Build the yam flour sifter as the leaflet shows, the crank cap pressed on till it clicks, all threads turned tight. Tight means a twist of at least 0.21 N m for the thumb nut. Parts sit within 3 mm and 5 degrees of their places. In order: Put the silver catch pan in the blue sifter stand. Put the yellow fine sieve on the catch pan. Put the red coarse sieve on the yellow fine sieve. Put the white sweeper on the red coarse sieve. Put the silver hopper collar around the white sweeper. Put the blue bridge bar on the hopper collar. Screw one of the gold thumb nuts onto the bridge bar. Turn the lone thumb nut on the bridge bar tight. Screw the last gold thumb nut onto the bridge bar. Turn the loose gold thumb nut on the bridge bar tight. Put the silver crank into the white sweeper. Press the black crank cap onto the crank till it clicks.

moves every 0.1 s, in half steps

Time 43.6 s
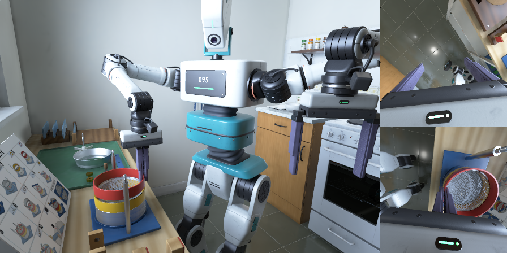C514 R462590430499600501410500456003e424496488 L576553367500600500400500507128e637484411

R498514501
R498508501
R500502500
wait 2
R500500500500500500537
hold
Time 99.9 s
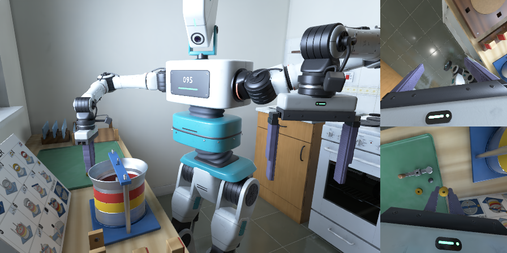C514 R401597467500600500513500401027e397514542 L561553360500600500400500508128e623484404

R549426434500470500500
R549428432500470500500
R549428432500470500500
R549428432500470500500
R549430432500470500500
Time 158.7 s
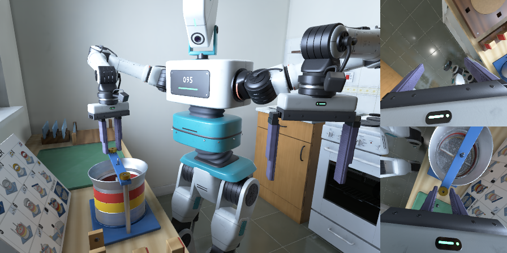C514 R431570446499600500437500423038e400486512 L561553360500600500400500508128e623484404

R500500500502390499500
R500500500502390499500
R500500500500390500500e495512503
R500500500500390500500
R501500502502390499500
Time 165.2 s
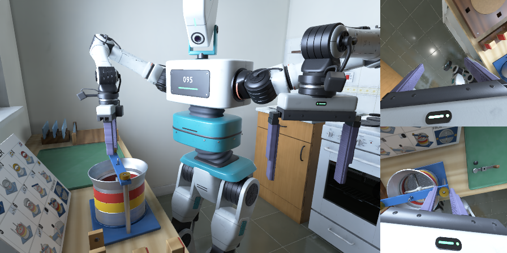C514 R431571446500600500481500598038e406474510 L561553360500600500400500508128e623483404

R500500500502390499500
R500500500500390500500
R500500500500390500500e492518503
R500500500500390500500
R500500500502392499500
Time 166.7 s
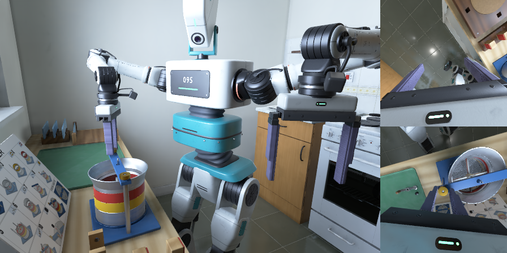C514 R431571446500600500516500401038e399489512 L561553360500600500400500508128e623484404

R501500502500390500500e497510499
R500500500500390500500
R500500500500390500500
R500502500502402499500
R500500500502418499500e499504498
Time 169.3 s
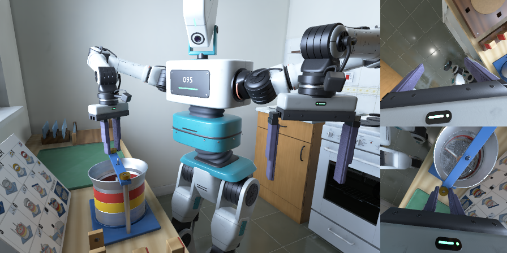C514 R431571447500600501431501428029e400486512 L561553360500600500400500508128e623484404

R503500498498610501500e506484499
R503500498498610501500
R502500496498610501500
R502500496498610501500e508480497
R502500496498610501500
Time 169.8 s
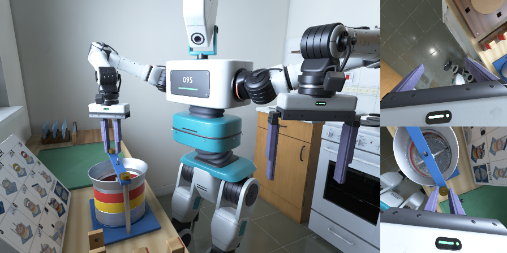C514 R432571447500600501401500513029e402482511 L561553360500600500400500508128e623484404

R502500496498610501500
R500500496498610501500e510480496
R500500496498610501500
R500500496498610501500
R500500496498610501500e514476492
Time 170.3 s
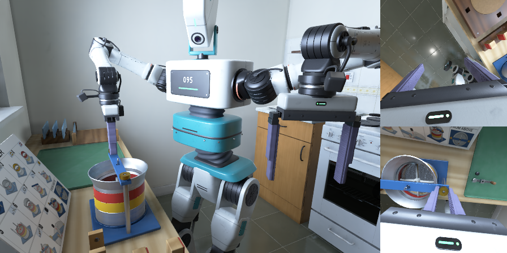C514 R432571446500600501470499595029e404477511 L561553360500600500400500508128e623484404

R500500496500610500500
R498500497500610500500
R498500497499610503500
R498500497499610503500e521470489
R498500497500598500500
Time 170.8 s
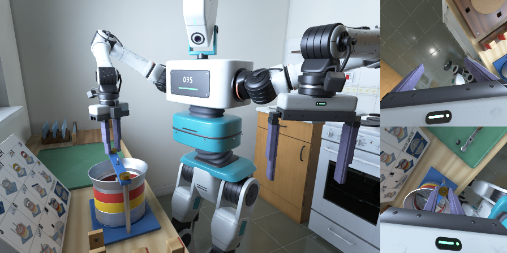C514 R432571446500600501566499575029e408470509 L561553360500600500400500508128e623484404

R498500497500580500500
R499500498498552501500
R499500498498522501500
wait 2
R499500498500500500510
R499500498500500500509
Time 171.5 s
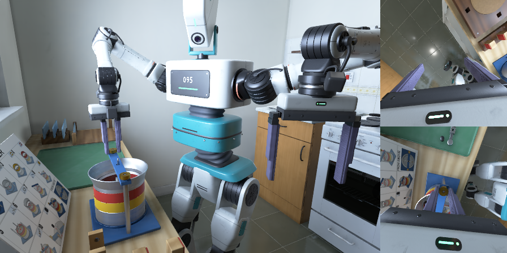C514 R432571446500600501586500550029e410468508 L561553360500600500400500508128e623484404

hold
hold
hold
hold
R500500500500492500500
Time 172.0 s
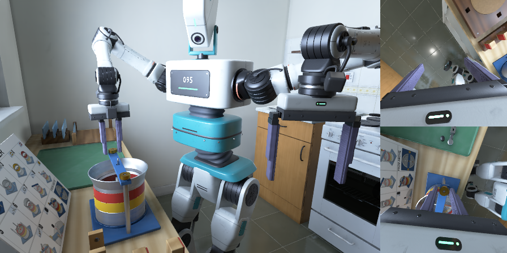C514 R432571446500600500586500551038e410468508 L561553360500600500400500508128e623484404

R500500500500466500500
R498500501500436500500
R499502503500412500500
R500500500500396500500
R500500500500390500500e488520503
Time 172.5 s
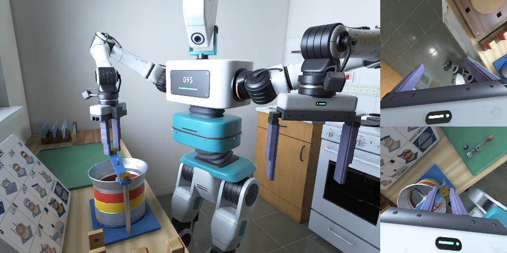C514 R431571446500600500529500596038e407473510 L561553360500600500400500508128e623484404

R500500500500390500500
R500500500500390500500
R500500500500390500500
R500500500500392500500
R500500500500392500500e494516501
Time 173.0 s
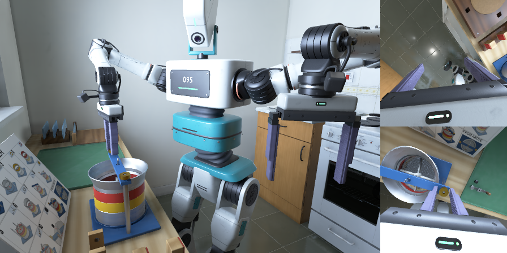C514 R431571446500600500441500581038e403479511 L561553360500600500400500508128e623483404

R500500500500390500500
R500500500502390499500
R500500500502390499500
R498500501500390500500e493514504
R501500502500390500500
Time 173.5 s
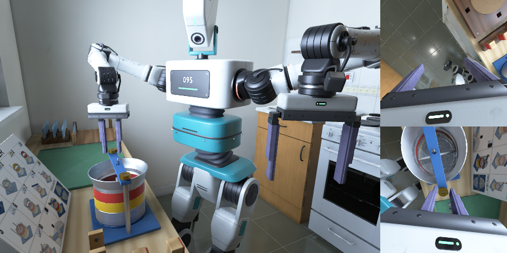C514 R431571446499600501402500480038e401483511 L561553360500600500400500508128e623484404

R500500500500390500500
R499500498501390497500e495514503
R500500500502390499500
R500500500500390500500
R501500502500390500500
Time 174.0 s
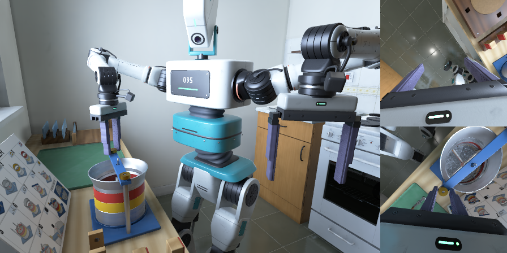C514 R431571446500600500468500405038e400488512 L561553360500600500400500508128e623484404

R498500501500390500500e497510502
R500500500502394499500
R500500500502408499500
R500500500500426500500
R500500500500458500500
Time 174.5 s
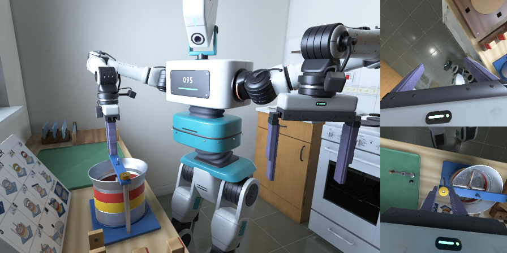C514 R431571446500600500549500413038e399491512 L561553360500600500400500508128e623484404

hold
hold
R500500500500502500494
hold
hold
hold
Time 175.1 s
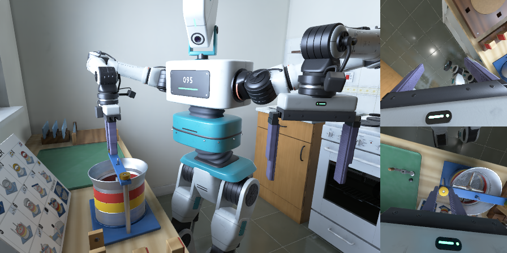C514 R431571446500600501550501414032e399491512 L561553360500600500400500508128e623484404

R500500500500500500494
hold
R500500500500500500494
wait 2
R500500500500522500500e501492502
R500500500500560500500
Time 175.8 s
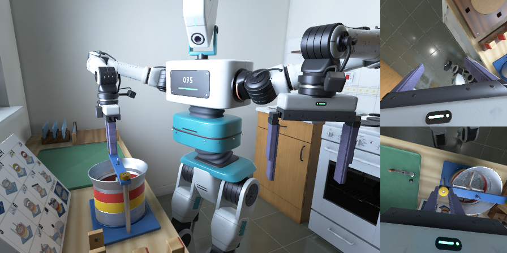C514 R431571446500600501545501411029e399491512 L561553360500600500400500508128e623484404

R500500500500588500500
R500500500500602500500e504486500
R500500500498608501500
R500500500498610501500
R502500499500610500500e505484497
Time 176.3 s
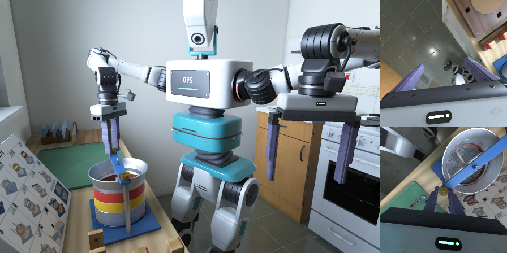C514 R431571446500600500454500411029e400488512 L561553360500600500400500508128e623484404

R502500499500610500500
R502500499500610500500
R502500499500610500500e508482497
R502500499498610501500
R502500499499610503500
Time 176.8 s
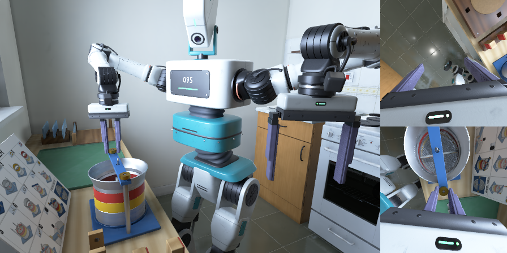C514 R432571447500600500400500494029e401483512 L561553360500600500400500508128e623484404

R501500497501610502500
R501500497500610500500e509480495
R501500497498610501500
R501500497498610501500
R501500497498610501500e513478494
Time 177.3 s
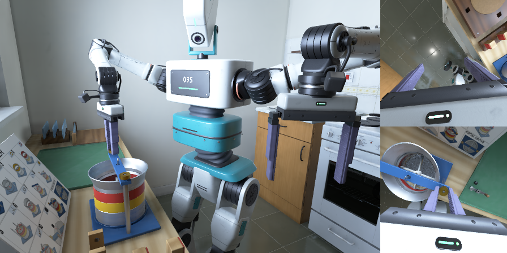C514 R432571446500600501444500583029e403478511 L561553360500600500400500508128e623484404

R501500497500610500500
R501500497500610500500
R500500496500610500500
R500500496501604502500e517474489
R499500498501596502500
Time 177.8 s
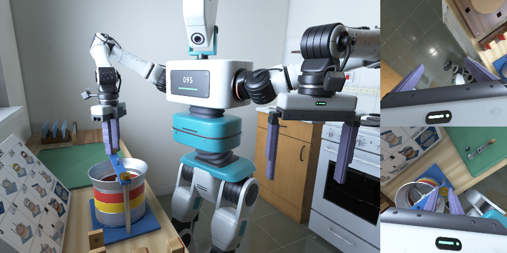C514 R432571446500600501541499591029e407472509 L561553360500600500400500508128e623484404

R499500498498570501500
R499500498500532500500
hold
hold
R499500498500500500510
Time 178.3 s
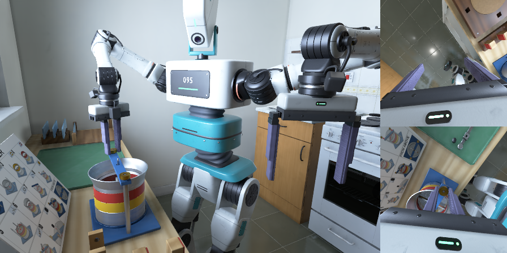C514 R432571446500600501567499574029e409470509 L561553360500600500400500508128e623484404

R499500498500500500506
hold
hold
R500494500
R501474502
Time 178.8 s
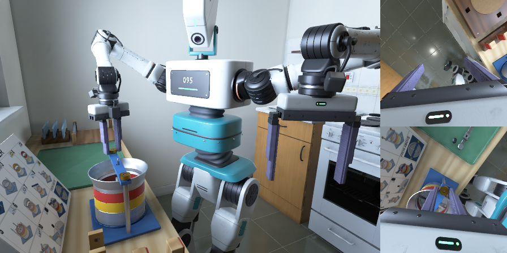C514 R432570446500600501568499574035e409470509 L561553360500600500400500508128e623484404

R498458504500494500500
R493456511500476500500
R489468521500456500500
R486484527500436500500
R483496529500422500500
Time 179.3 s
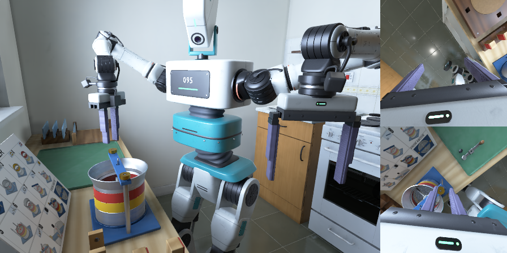C514 R429562451500600500535500594035e407470517 L561553360500600500400500508128e623484404

R481502530500416500500e486520534
R482506532500416500500
R482508532501416502500
R482510532501416502500
R482514532502416499500
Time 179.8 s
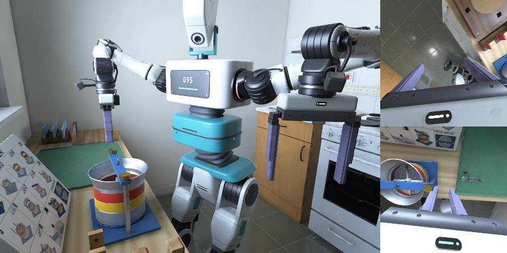C514 R424563459499600500457500590035e403477528 L561553360500600500400500508128e623484404

R481520533502416499500
R480528536500416500500e493528537
R480534536500416500500
R478540537500418500500
R478544540500416500500
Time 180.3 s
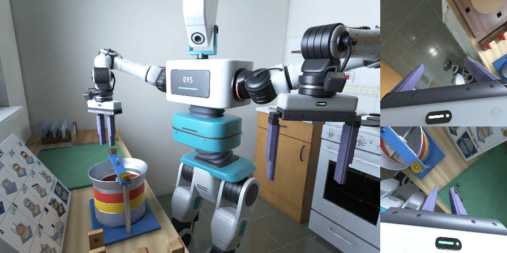C514 R419573469500600500406500533035e401486539 L561553360500600500400500508128e623483404

R482542535500414500500
R484536531501414502500e498542532
R483534529501416502500e501538532
R481536530500416500500e505528535
R482538532500416500500e507528534
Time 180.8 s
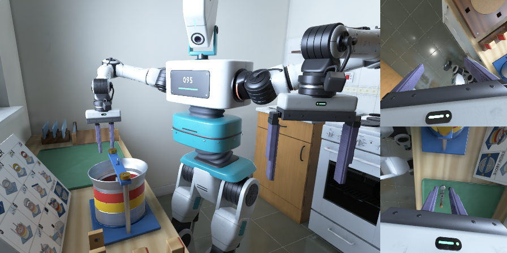C514 R414583478500600500411500455035e401497549 L561553360500600500400500508128e623484404

R482538532500416500500e508538535
R482538532500418500500
R481538533500418500500
R481538533501416502500
R481538533501416502500
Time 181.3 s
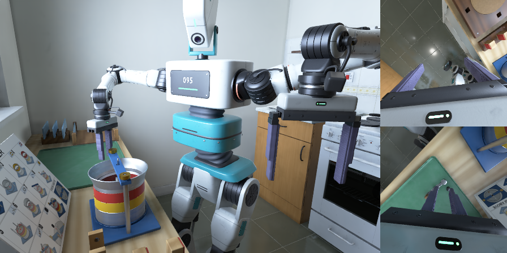C514 R409593487500600500469500405035e403505558 L561553360500600500400500508128e623484404

R484536531502416499500
R485532528502416499500
R488526522501420502500
R489520516501428502500
R490524518500458500500
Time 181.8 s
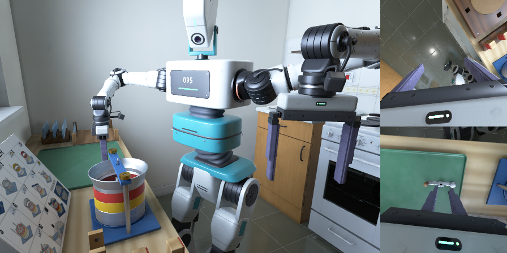C514 R405601493500600500539500408035e406509564 L561553360500600500400500508128e623484404

R490528518500486500500
R494520513
hold
hold
R502502499
R504512500500498500500
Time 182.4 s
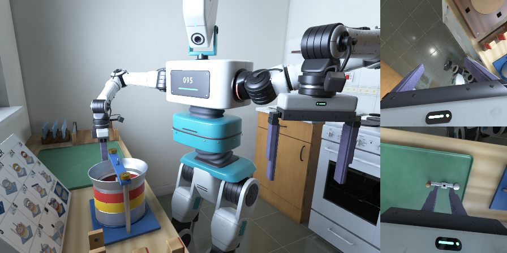C514 R404605495500600500541500409035e407510565 L561553360500600500400500508128e623484404

R507524500
R507536500500498500500
R506542501
R503538501e495514491 Le500498500
R500528500e498514497
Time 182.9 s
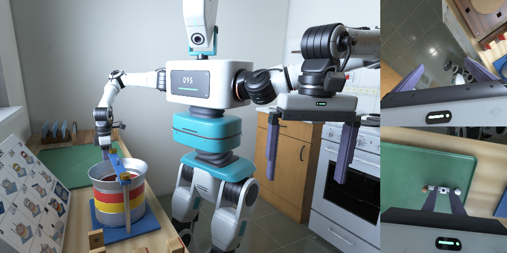C514 R405613495500600501542501409035e405512562 L561553360500600500400500508128e623484404

R500516500
hold
hold
hold
R500498500500498500465
hold
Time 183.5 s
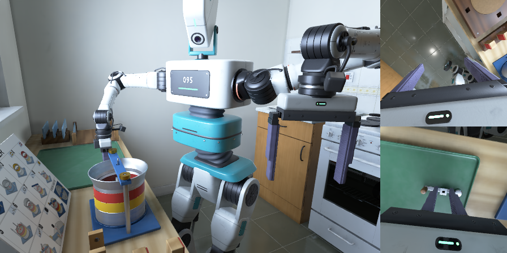C514 R405616495500600500543500410035e405513561 L561553360500600500400500508128e623484404

R500500500
hold
hold
hold
R501490497
R502474492
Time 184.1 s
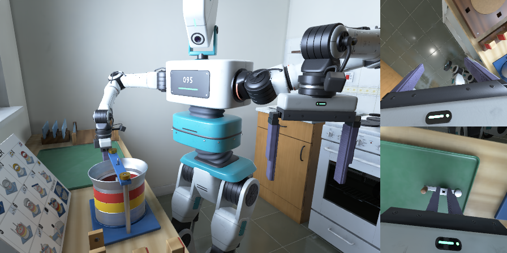C514 R405615495500600500543500410021e405513562 L561553360500600500400500508128e623484404

R503454479500510500500
R506442461500524500500
R509436443500534500500
R514432432500538500500
R519430427500540500500
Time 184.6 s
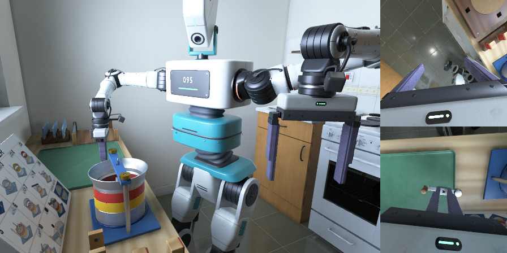C514 R408599483500600500521501402021e402509555 L561553360500600500400500508128e623484404

R520430426500540500500
R521430428499540498500e482464433
R524430429497542499500
R527430429498542501500
R531430432500542500500
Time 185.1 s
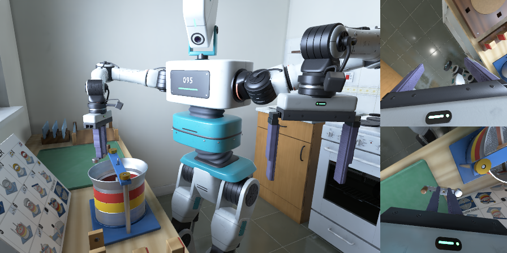C514 R414580464500600500482500402021e397500536 L561553360500600500400500508128e623484404

R533430432500542500500
R536430433499540498500
R541438430499542498500
R548452426498548501500e515462418
R556464423498554501500e522462414
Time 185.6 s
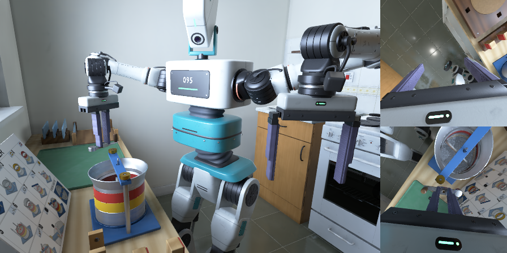C514 R425563445500600501444500417021e399491515 L561553360500600500400500508128e623484404

R560472423498556501500e528466412
R562478426498556501500e533474416
R561484432497556499500e535478424
R550498448499542498500e528488443
R529516470499520498500
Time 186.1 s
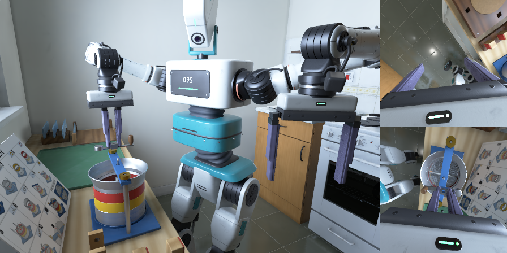C514 R441558426500600501411500454021e407484493 L561553360500600500400500508128e622484404

R513522487
R504512495
R500502500
hold
hold
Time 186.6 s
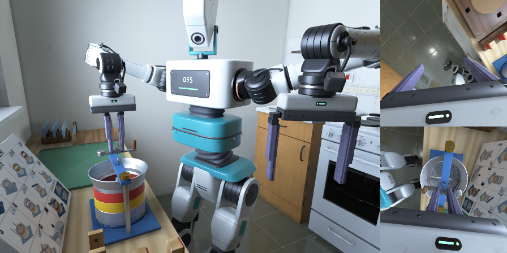C514 R442561425500600500410500456021e408485491 L561553360500600500400500508128e623484404

R504504491
R510510482
R509514485
R505516490
R502516496
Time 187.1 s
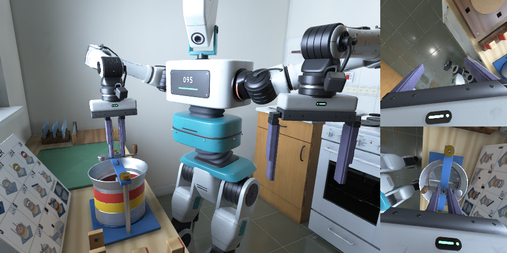C514 R444565421500600500410500456021e409486487 L561553360500600500400500508128e623484404

R502518499
R500518500500498500500
R500518500
R500516500
R502516499
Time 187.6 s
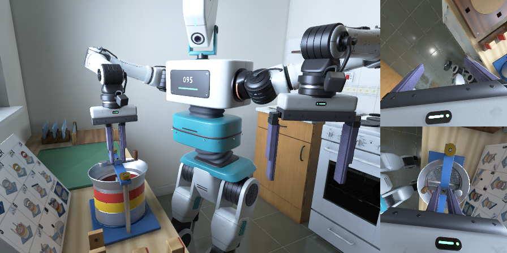C514 R444570421500600500411501455021e409489486 L561553360500600500400500508128e623484404

hold
R500502500
hold
hold
R498502501500500500514
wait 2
R500502500
hold
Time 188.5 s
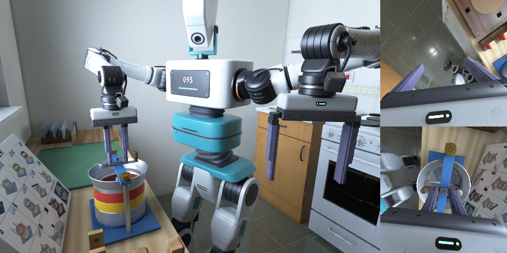C514 R444570421501600500411501455035e409490486 L561553360500600500400500508128e623484404

hold
R500488500
R500470500
R498450501
R496438505
